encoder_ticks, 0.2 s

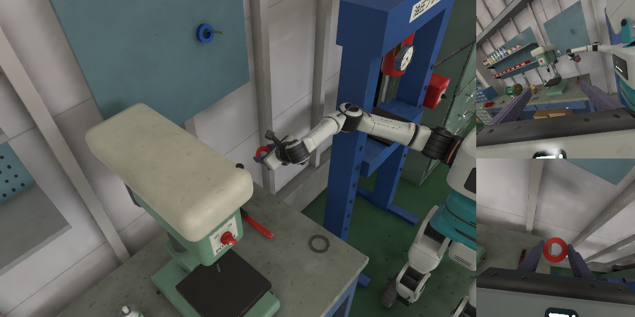R joints 119 63 -110 71 -132 112 79, 436 -692 1190, -20 -76 -62, -97 7 23, 59. L joints 20 62 39 98 -42 92 -45, 362 350 1336, 37 -93 -7, -91 -35 -23, 128. Torso joints 402. Camera 1128 3 2107, -46 -56 -69, -71 70 -10
3400,2764,793,2851,542,3325,2942,59,2278,2754,2497,3167,1566,3089,1537,128,402

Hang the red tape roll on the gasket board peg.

3448,2741,773,2833,472,3318,2826,50,2278,2754,2497,3167,1566,3090,1537,128,402
